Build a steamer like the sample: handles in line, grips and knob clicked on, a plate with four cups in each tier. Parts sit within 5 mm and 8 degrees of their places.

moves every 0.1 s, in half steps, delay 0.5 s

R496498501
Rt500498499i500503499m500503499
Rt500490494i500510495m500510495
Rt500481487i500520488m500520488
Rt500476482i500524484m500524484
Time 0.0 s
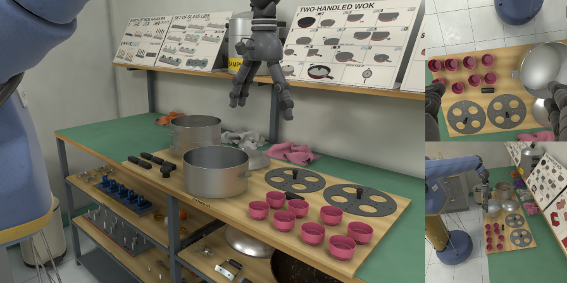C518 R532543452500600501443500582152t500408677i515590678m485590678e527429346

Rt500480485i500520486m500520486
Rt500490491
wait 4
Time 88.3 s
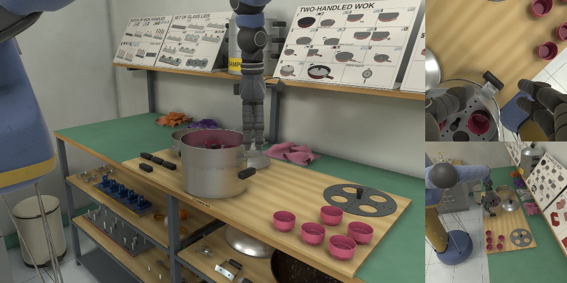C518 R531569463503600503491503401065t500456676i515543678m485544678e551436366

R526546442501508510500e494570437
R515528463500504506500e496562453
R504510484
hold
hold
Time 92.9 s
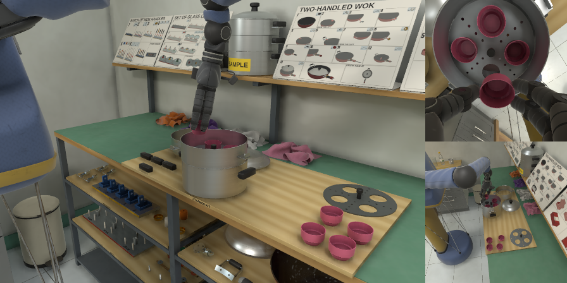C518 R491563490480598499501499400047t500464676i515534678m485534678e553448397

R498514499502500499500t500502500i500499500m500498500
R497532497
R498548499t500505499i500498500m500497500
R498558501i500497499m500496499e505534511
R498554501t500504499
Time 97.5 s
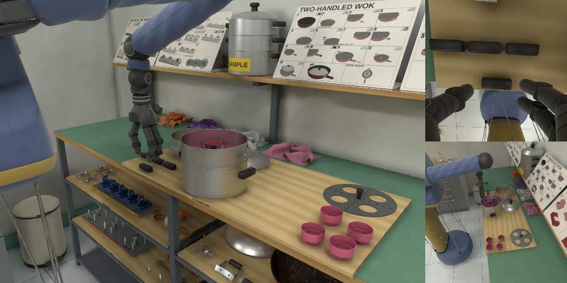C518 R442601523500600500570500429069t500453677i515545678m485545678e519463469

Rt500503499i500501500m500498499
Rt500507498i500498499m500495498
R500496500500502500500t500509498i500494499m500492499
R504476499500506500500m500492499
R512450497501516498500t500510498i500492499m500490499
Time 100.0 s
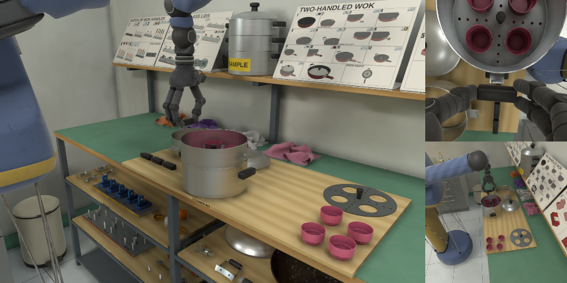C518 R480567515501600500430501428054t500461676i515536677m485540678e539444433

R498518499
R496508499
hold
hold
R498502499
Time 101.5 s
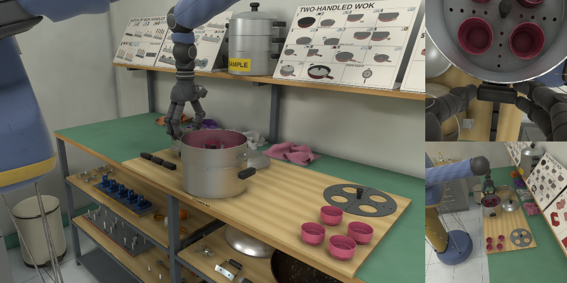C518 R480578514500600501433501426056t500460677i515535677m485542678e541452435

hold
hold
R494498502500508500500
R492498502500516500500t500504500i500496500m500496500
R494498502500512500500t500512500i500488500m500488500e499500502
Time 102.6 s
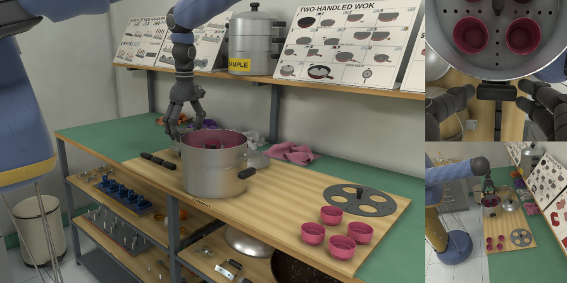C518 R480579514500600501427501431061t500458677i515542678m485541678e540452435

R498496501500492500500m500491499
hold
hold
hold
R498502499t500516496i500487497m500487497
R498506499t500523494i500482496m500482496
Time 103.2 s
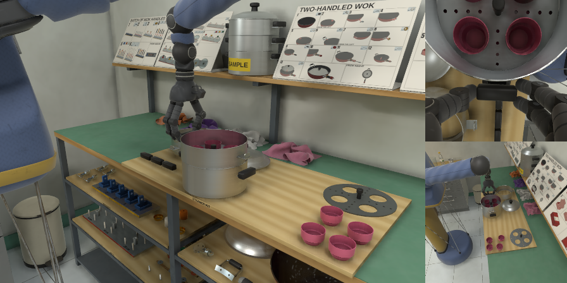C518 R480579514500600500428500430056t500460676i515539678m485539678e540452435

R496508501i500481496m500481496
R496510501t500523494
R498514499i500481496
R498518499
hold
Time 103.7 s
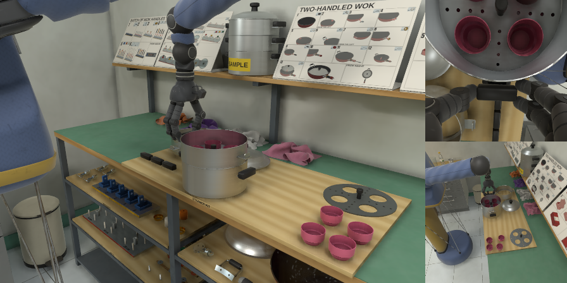C518 R480579514500600501430500429055t500461676i515539678m485538678e540452435

R498512501
R498502499
R498492499
R498486499
R498480499
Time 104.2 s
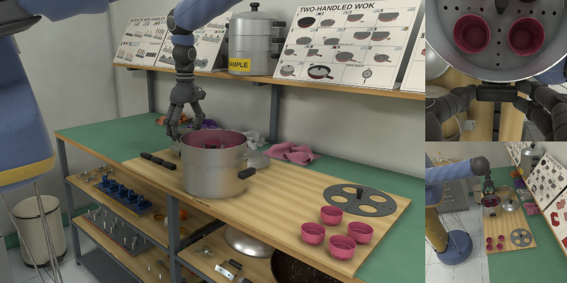C518 R480580514500600501430500429054t500461676i515538678m485538678e540453436

R496482499
hold
hold
hold
R498496499
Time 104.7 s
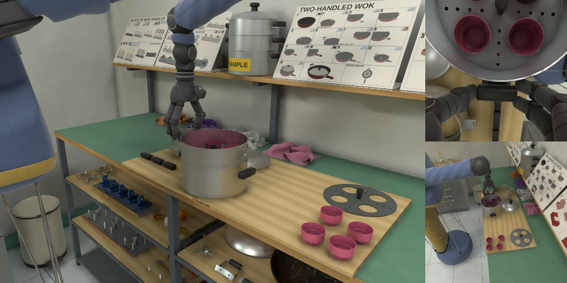C518 R480578514500600500430500429054t500461676i515539678m485538678e540453435

R499496498
hold
hold
R498504499
R498510499t500518496i500486497m500486497
R496508501t500506499i500495499m500495499
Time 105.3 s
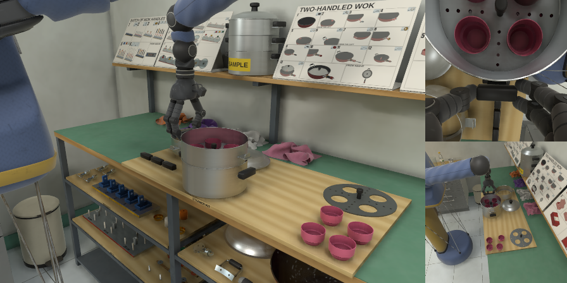C518 R480577514500600501430500429054t500461676i515539678m485538678e541452435

R496500501t500499500i500501500m500501500
Rt500498500i500502500m500502500
Rt500497500i500503500m500503500
Rt500497500i500504500m500504500
Rt500496500i500505500m500505500
Ri500503500
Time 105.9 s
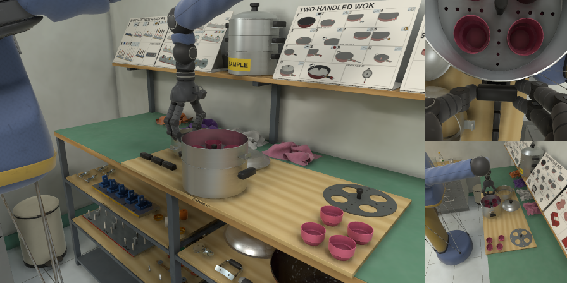C518 R480579514500600500430500429055t500461676i515539678m485538678e541453435

Rm500502500
hold
R498494501
R498472501
R492448502499500498500t500504500i500496500m500496500e493466496
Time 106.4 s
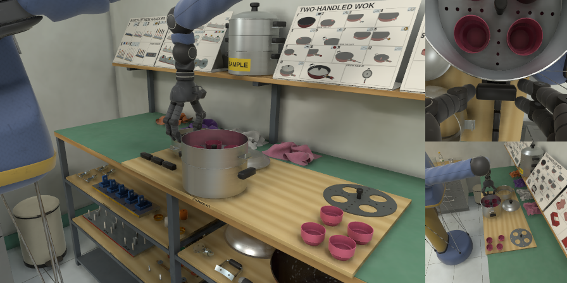C518 R480579514500600501430500429064t500456677i515543678m485543678e541453435

R471446516494500493500t500512500i500488500m500488500e468458535
R449464534488500487500t500512500i500488500m500488500e439464584
R437514545483500484500t500512500i500488500m500488500e420494620
R437566545483500484500t500502500i500499500m500499500e416530629
R446598539486500485500t500508498i500494499m500494499e408528623
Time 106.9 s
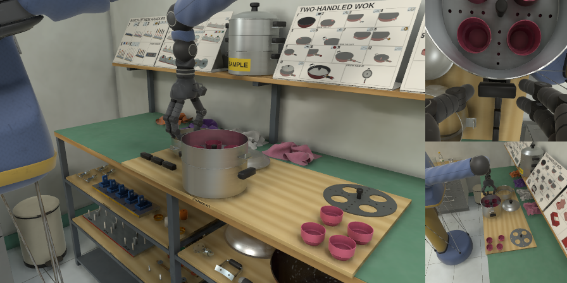C518 R480575514500600501430501429068t500454677i515545678m485544678e541451434

R460606527491500488500t500505500i500495500m500495500e417534602
R470592518494500491500i500495500m500495500e443548573
R478570512497500495500i500496500m500496500e462552551
R487540507499500496500t500507498i500494499m500494499
Rt500501500i500499500m500499500
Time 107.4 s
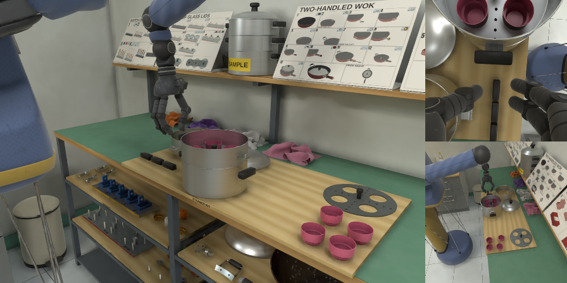C518 R467579523512599489430500429042t500467677i515532678m485532678e524447457

R496500499t500499500
Rt500497501i500501500
hold
R498498501
R498506501
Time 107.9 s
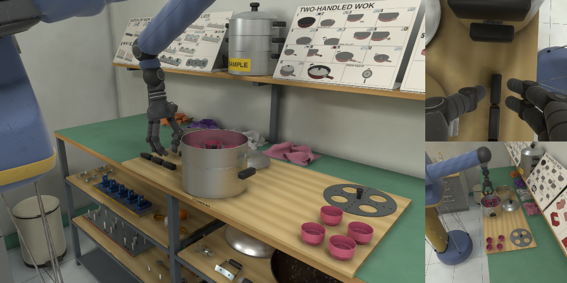C518 R462598528518597483430500429026t500475676i515525678m485524678e509457476

R498526501
R496546499
R496556499
R498550501t500505500i500496500m500496500
R498526501
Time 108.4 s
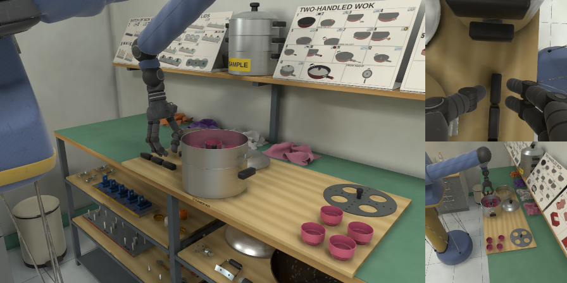C518 R462598528518597484430501429029t500473676i515525678m485526678e509457476

Rm500496500
Rt500504500i500496500m500497500
Ri500496500
Rt500500501m500497501
Rt500499500i500501500
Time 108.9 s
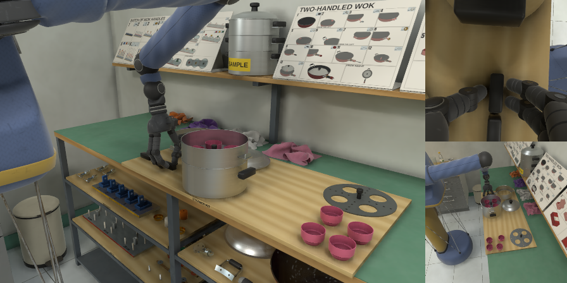C518 R462610528518597483430500429026t500475676i515524678m485523677e508466479

hold
Rm500496500
Rm500495500
hold
R500504500501502498500
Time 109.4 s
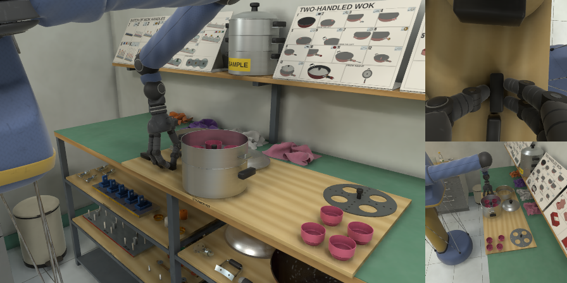C518 R462610528517597483430500429020t500479677i515520678m485523678e509466479

Rt500506498i500496499m500496499
Rt500514495i500490497m500490497
Rt500521491i500484494m500484494
Rt500520491i500484494m500483494
R498496501i500483494
R498476501
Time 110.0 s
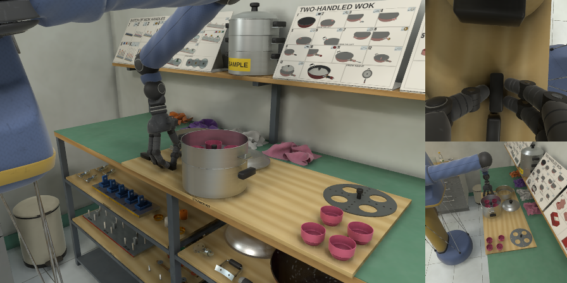C518 R462610528517597483430500429021t500478677i515522678m485522678e509466478

R494456493t500515494i500486495m500486496e498468494
R489448474t500512495i500489496m500489497e507460486
R483464453
R480506439t500513495
R478540442t500514495i500488496m500488496
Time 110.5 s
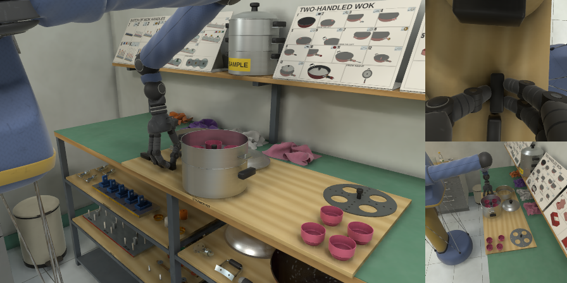C518 R462610528517597483429500429016t500482675i515520677m485521677e509466478

R487546466t500512495i500489496m500489496
R495532489t500508497i500493498m500493498
R495516497t500502499i500498499m500498499
Rt500499500i500501500m500501501
Rt500498500i500503500m500503501
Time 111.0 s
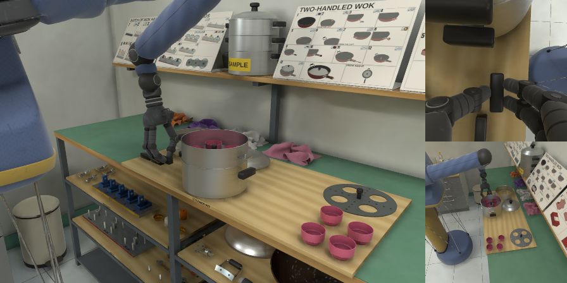C518 R459603519518597484429501429016t500481676i515520677m485521678e512460475

R498502501t500498499i500504500m500505501
Ri500504500m500506501
Rt500499499i500502500m500506501
Rt500499500m500507502
R496494499m500508502
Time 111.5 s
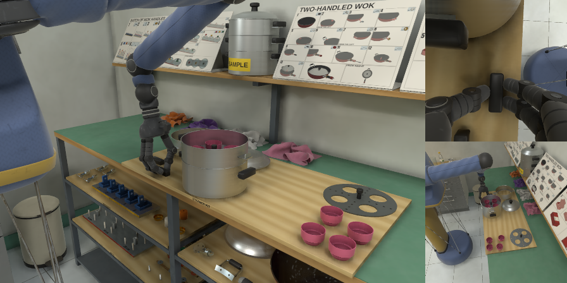C518 R457610514518597484429501429018t500479676i515520677m485520677e513466475

R496474499m500508503
R498446501500504500500t500493501i500506501m500512502e501458489
R498416501502512499500t500484501i500515500m500514500e507440480
R498394499506526498500t500478501i500520500m500517499
R498384499512546497500i500516500m500512499
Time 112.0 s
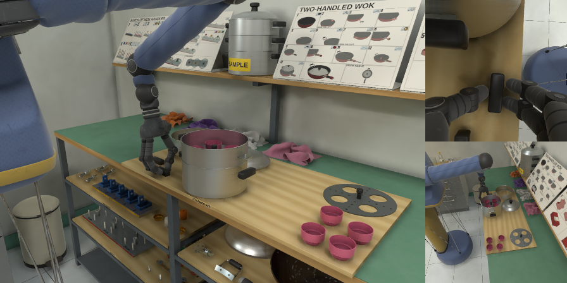C518 R458611514517597484429501429024t500477675i515524678m485522676e513466475

R498390499516562498500e524430448
R500406500518576497500m500502500e517420448
R498426501518586499500e524448448
R498454499517588502500i500501500e527468452
R501478498516586504500e526478456
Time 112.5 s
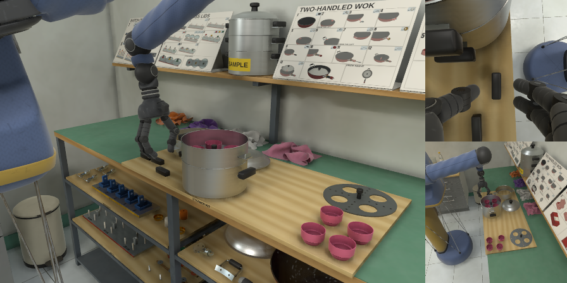C518 R457591514516598485420504440059t500459677i515539678m485542678e515454470

R500490500514588505500e533502460
R498510499512584507500e541536467
R499546498510570506500e541564481
R500578500507550504500e532580498
R496598501503526503500e521586511
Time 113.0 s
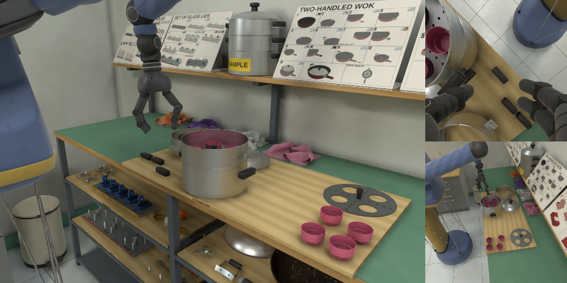C518 R458571514508599494401509513069t500454677i515545678m485546678e521438456

R496600499502510501500e514586515
R496580499e515582509
R498550499e509560504
R498522499
hold
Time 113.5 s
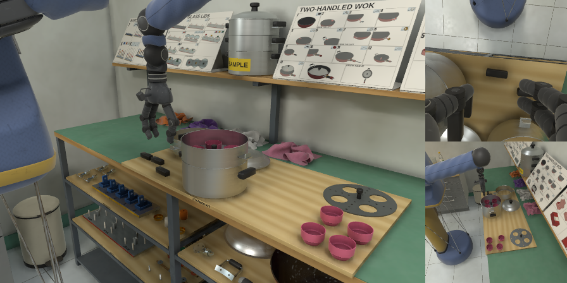C518 R458583514501600500428501569069t500453677i515545678m485546678e529447451

hold
R498522501500502500500
R498548501500504500500
R498556501500506500500
R498548499500506500500t500504500i500496500m500496500
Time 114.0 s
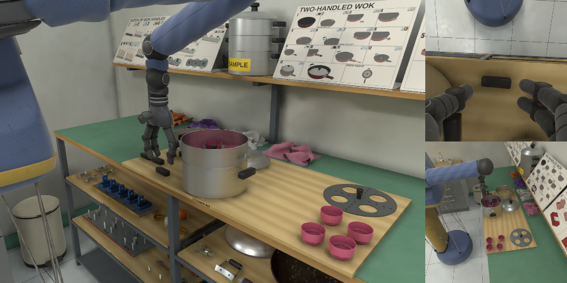C518 R458599514501600500430500571069t500453677i515545678m485546678e532464453

R498528499t500512500i500488500m500488500
Rt500512500i500488500m500488500
Rt500502500i500499500m500498500
Rt500503499i500499500m500500499
Rt500507498i500496499m500497499
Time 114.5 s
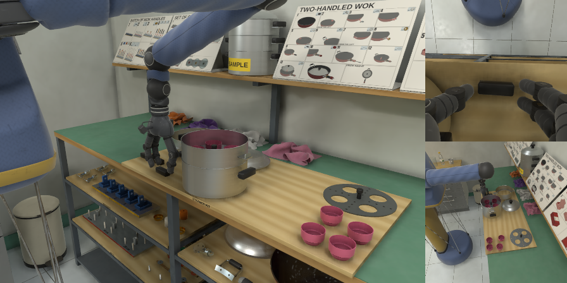C518 R458609514500600500432500573069t500453677i515545678m485545678e532471455

R498494501t500510498i500493499m500494499
R498474501i500492498m500493499e498478499
R498448501t500510498i500490498m500491499
R498414499
R499390496500498500500e506426474
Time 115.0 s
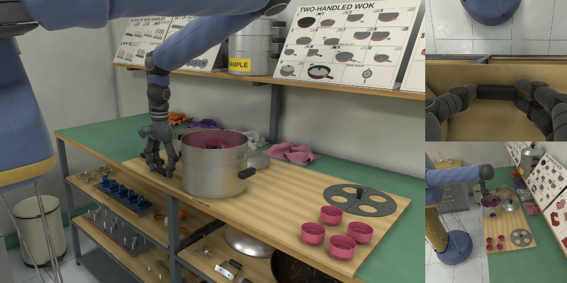C518 R458611514500600500433500574058t500459677i515540678m485540678e532474455

R505378495500494500500e502414468
R512378491498490501500e504414460
R526388481498480501500e512420443
R544402470498466501500
R570436453498450501500
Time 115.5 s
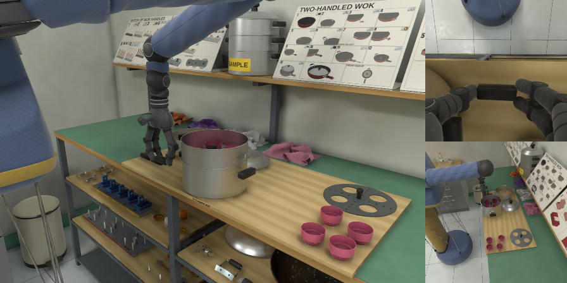C518 R458597514500600501432500574056t500461676i515539678m485539678e532466453

R590466441498438501500
R598484433498432501500e543482389
R600490432499430498500e537482389
R599492435499430498500e533490390
R595492436498432499500e529496391
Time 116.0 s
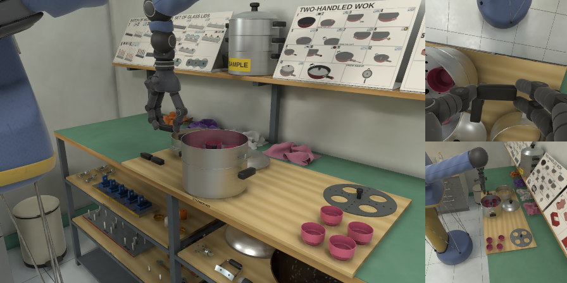C518 R467568508501600501418500558056t500461676i515539678m485539678e535443439

R595492436498432499500e524498394
R595492438499432498500e520500394
R593498438499434498500e517504398
R591502439499436498500e513508406
R574506452499446498500e508510428
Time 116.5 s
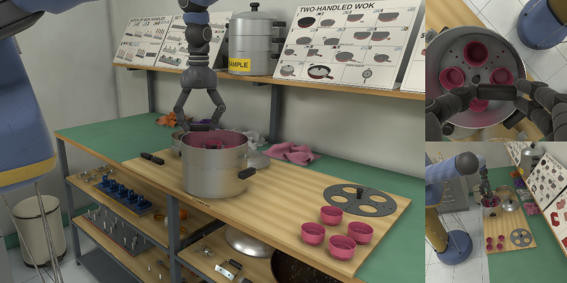C518 R495565490500600501400500497056t500461676i515539678m485539678e546437408

R555510465499460498500e506512451
R528508480499478498500
R507500494
hold
hold
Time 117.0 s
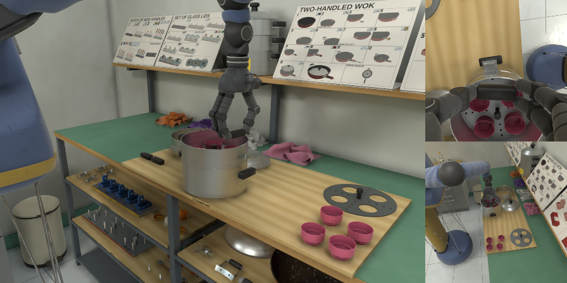C518 R521565472500600501421501439056t500461676i515539678m485539678e551437379

R498514501
R500532500
R500538500
R501530502500500500500
R498524501
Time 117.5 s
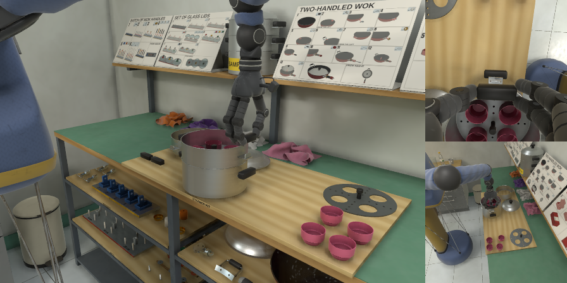C518 R526567469501600501430501429056t500461676i515539678m485539678e552438372

R496516499
R496506499
hold
hold
R496506501t500516496i500487497m500488497e501502502
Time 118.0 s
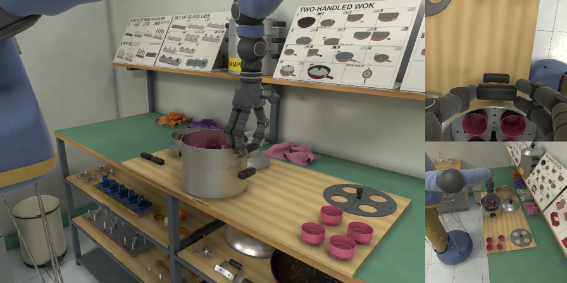C518 R527575469500600500430501429056t500461676i515539678m485539678e553443375

R498514501t500523494i500482496m500483496e502508506
R498512501i500481496m500482496e506520498
R496510501t500523494e509530494
R498514499e509534494
R498516499e509536494
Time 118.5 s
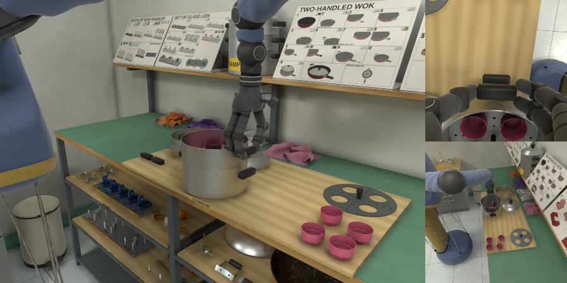C518 R527577469500600501430501429056t500461676i515539678m485539678e554445375

hold
hold
R498502499
R498492499
R498486499
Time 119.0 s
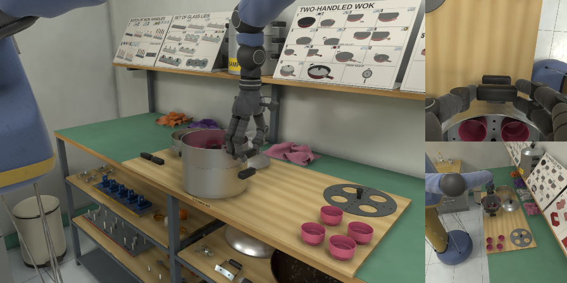C518 R527579469501600501430501429054t500461676i515539677m485538677e555448375

R496480499
R496480499
hold
R496494501
hold
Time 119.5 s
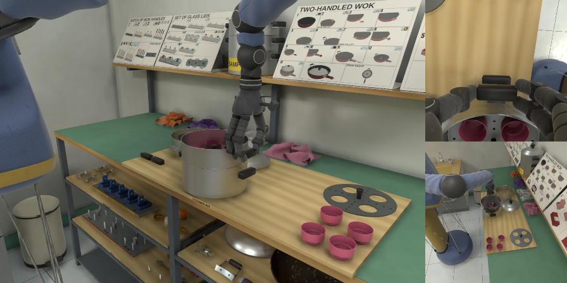C518 R527579469500600500430500429054t500461676i515539678m485538677e555450375

R496498501
R496504501
R496508499t500517496i500486498m500487498
R496506499t500506499i500495499m500495499
Rt500499500i500501500m500501500
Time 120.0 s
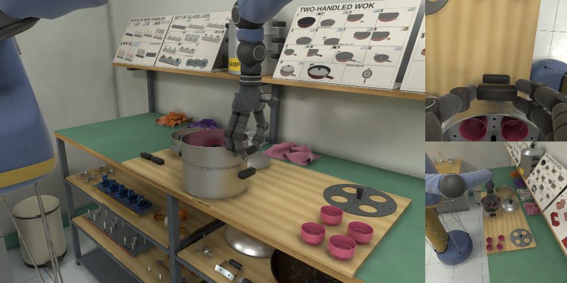C518 R527577469501600500430501429054t500461676i515539678m485538678e555449374

Rt500498500i500502500m500502500
Rt500497500i500503500m500503500
R498496501t500496500i500504500m500504500
Rt500495500i500504500m500505500
Ri500502500m500503500
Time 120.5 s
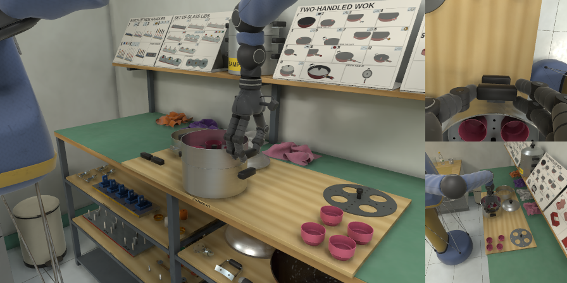C518 R527579469500600500430501429056t500460676i515539678m485539678e555450374

R498494499t500498500
R496474499
R495450503t500496500i500504500m500505500
R488432524t500488500i500513500m500513500e488460511
R477430547t500480500i500521500m500521500e485456539
R465454579t500474500i500526500m500525500
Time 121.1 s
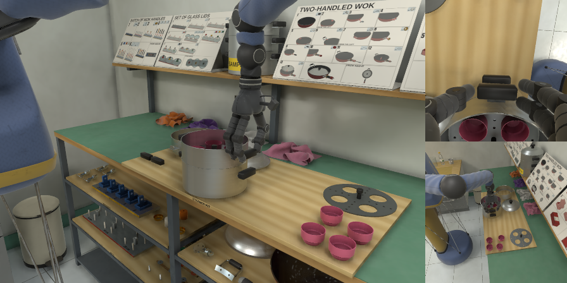C518 R527579469501600501430501429067t500454676i515544678m485544678e555450374

R457486604t500473500i500527500m500523500
R457504613t500483501i500520500m500519500e482498621
R455506611t500489500m500513500
R454504609t500494500m500507500
R452504608
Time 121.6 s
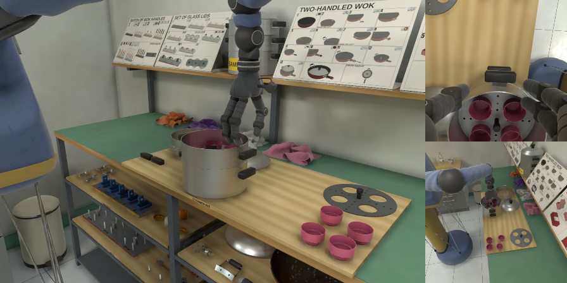C518 R525566474501600501430501429089t500443677i515555678m485555678e553442377

R452502608t500499500e464508609
R453504612e458506608
R455508611
R455512611
R456520607
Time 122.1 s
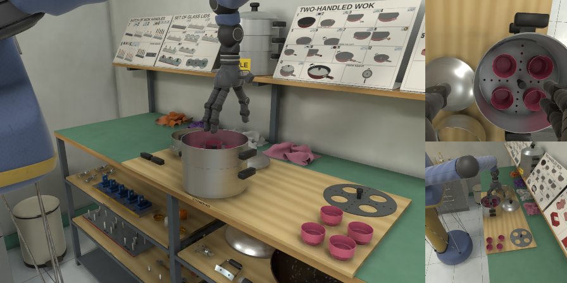C518 R514566504500600500430500429145t500416677i515584678m485583678e547440409

R455530605
R456536602e443538598
R456542602e438540595
R458544600e435546591
R460544593
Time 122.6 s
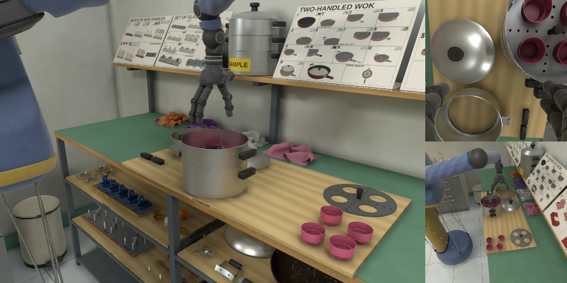C518 R502568534500600500430500429146t500415677i515584678m485584678e535443439

R468534575
R478524551
R490510525
hold
hold
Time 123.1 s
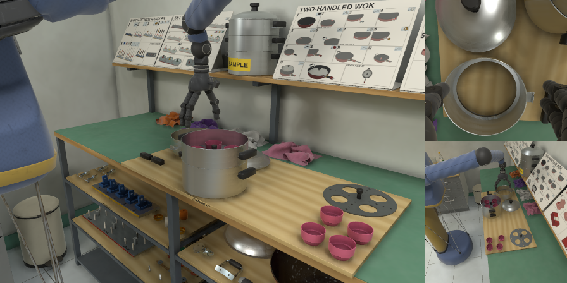C518 R490579563500600499430499429146t500415677i515584678m485584678e519453466

hold
R496498501
hold
R494500502
hold
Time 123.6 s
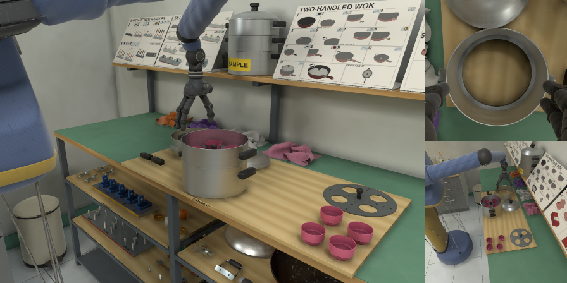C518 R486585575500600500430500429146t500415677i515584678m485584678e510459476

hold
hold
R498514499
R496534501
R496550501
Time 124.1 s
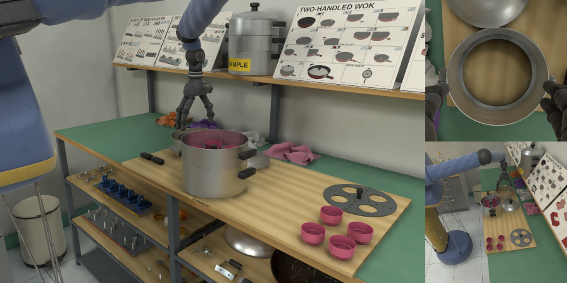C518 R486585575500600501430501429146t500415677i515584678m485584678e510459476

R500556500
R502552499
R500538500t500495500i500505500m500505500
R496524499t500488496i500513496m500513496
R496510499t500486494i500515494m500514494
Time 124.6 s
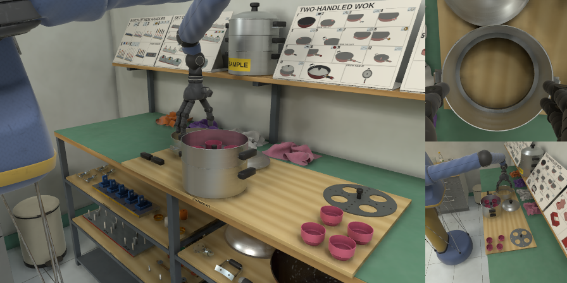C518 R485590576500600501430501429146t500415677i515584678m485584678e510462476

R498506501t500486493
R498506501t500487493i500509495m500509495e492508508
R498508501t500486492i500510495m500511495e492508508
R498510501t500483491i500512495m500512495
R498512499t500483491i500513494m500514494
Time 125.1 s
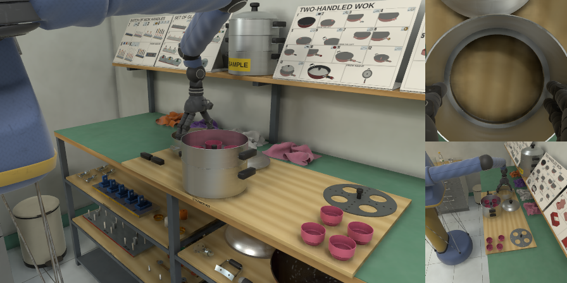C518 R486601576500600500430500429152t500409676i515591677m485591677e510471478

R498508499t500484492i500515493m500515493
R498488499i500516492m500516492
R497462497t500486493i500517491m500518491
R501422487498506501500t500487494i500518491m500518491
R503394470500514500500t500487495i500519490m500519490
